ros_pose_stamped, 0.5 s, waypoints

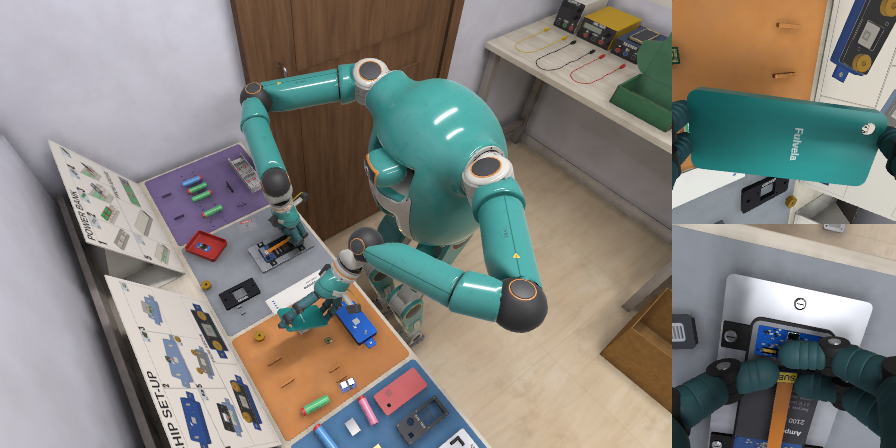R 407 -78 25, -9 1 -100, -29 96 3, 4, tips 0 -12 129, 12 5 129, -12 13 131. L 516 217 129, 61 -4 -79, 79 8 61, 120, tips 0 70 145, 12 -66 147, -12 -68 147. Base. Camera 691 628 1008, -33 -54 -78, -85 53 0
right_pose: {position: {x: 0.4071, y: -0.0784, z: 0.0245}, orientation: {x: 0.149, y: -0.988, z: -0.010, w: 0.045}}
right_gripper: {position: 0.0039}
right_thumb: {thumb_x: 0.0000, thumb_y: -0.0117, thumb_z: 0.1292}
right_index: {index_x: 0.0115, index_y: 0.0053, index_z: 0.1292}
right_middle: {middle_x: -0.0115, middle_y: 0.0134, middle_z: 0.1313}
left_pose: {position: {x: 0.5161, y: 0.2167, z: 0.1293}, orientation: {x: 0.644, y: 0.692, z: 0.207, w: 0.251}}
left_gripper: {position: 0.1196}
left_thumb: {thumb_x: 0.0000, thumb_y: 0.0698, thumb_z: 0.1450}
left_index: {index_x: 0.0115, index_y: -0.0659, index_z: 0.1473}
left_middle: {middle_x: -0.0115, middle_y: -0.0679, middle_z: 0.1471}
base: {forward: 0.0000, left: 0.0000, turn_left: 0.000}

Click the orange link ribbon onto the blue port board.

right_pose: {position: {x: 0.3971, y: -0.0892, z: 0.0253}, orientation: {x: 0.128, y: -0.991, z: -0.009, w: 0.041}}
right_gripper: {position: 0.0000}
right_thumb: {thumb_x: 0.0000, thumb_y: -0.0084, thumb_z: 0.1273}
right_index: {index_x: 0.0115, index_y: 0.0057, index_z: 0.1288}
right_middle: {middle_x: -0.0115, middle_y: 0.0081, middle_z: 0.1289}
left_pose: {position: {x: 0.5162, y: 0.2161, z: 0.1293}, orientation: {x: 0.643, y: 0.694, z: 0.204, w: 0.252}}
left_gripper: {position: 0.1045}
left_thumb: {thumb_x: 0.0000, thumb_y: 0.0558, thumb_z: 0.1480}
left_index: {index_x: 0.0115, index_y: -0.0562, index_z: 0.1493}
left_middle: {middle_x: -0.0115, middle_y: -0.0609, middle_z: 0.1481}
base: {forward: 0.0000, left: 0.0001, turn_left: 0.000}
